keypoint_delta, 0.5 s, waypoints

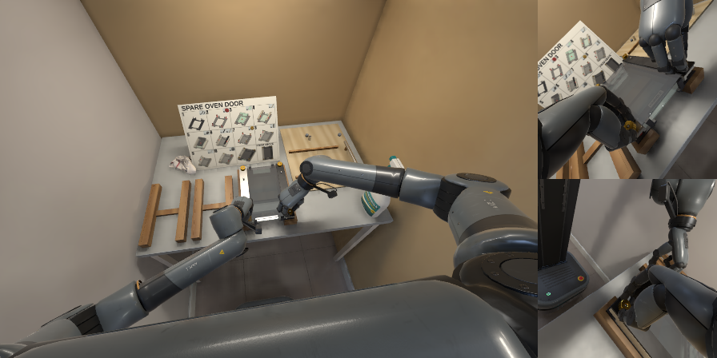R 82 710 349, 1 100 0, -90 1 -44, 14, tips 16 31 123, 25 62 124, 6 60 124, -13 40 60. L -83 710 325, -1 100 0, -17 0 -99, 13, tips 17 -32 123, 25 -62 125, 6 -61 124, -13 -40 59. Base. Camera 760, 0 82 57, 100 0 0

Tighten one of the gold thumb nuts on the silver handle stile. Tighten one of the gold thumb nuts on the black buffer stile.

R501500499486501477509501522t503518494i499492498m500492496r500502497 L499500500490501522512501477t502482494i499510496m500507497r500499498 B500500500
